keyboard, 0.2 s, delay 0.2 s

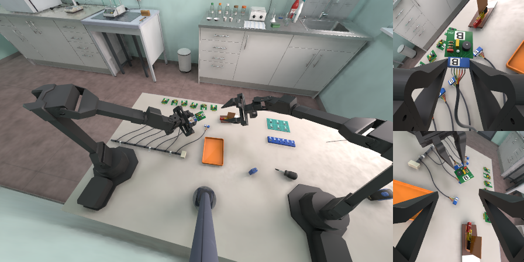R 140 489 449, -83 52 17, -5 -39 92, 63. L -16 543 462, 49 59 64, 45 45 -77, 31. Camera 658, 0 82 57, 100 0 0

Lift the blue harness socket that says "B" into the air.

R> a19 f1 w5 i4 q3 l1 L> a2 r6 s3 i2 e4 j1 x10
